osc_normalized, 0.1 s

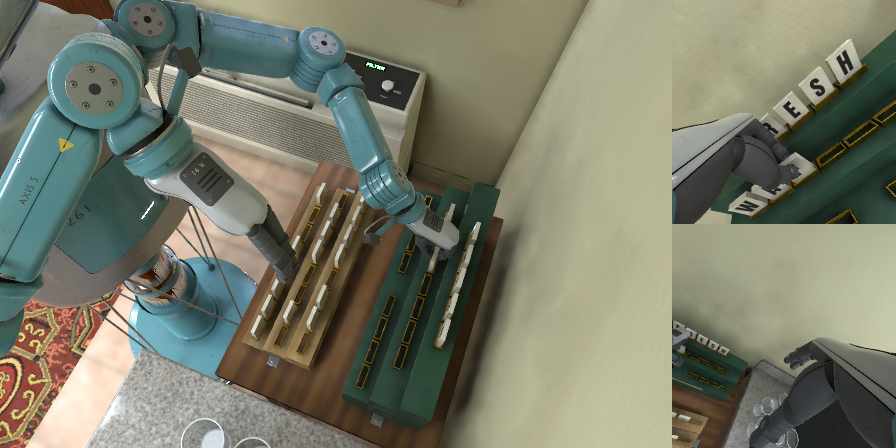R 466 38 636, 0 0 -100, 100 0 0, 96, tips 15 -12 123, 21 106 124, 4 106 125. L 601 344 203, 10 3 -99, -94 -32 -11, 0, tips 15 -36 124, 17 -54 126, 6 -45 63. Base. Camera 699 -92 1148, -28 35 -89, 80 60 -2

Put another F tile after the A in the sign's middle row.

[0.000, 0.000, 0.000, 0.000, 0.000, 0.000, -1.00, 0.000, 0.000, 0.000, 0.000, 0.000, 0.000, 0.000, 0.000, 0.000, 0.000, 0.001, -0.004, 0.000, 0.000, 0.000, 0.99, 0.000, 0.000, 0.000, 0.000, 0.000, 0.000, 0.000, 0.000, 0.000, 0.000, 0.000, 0.000]
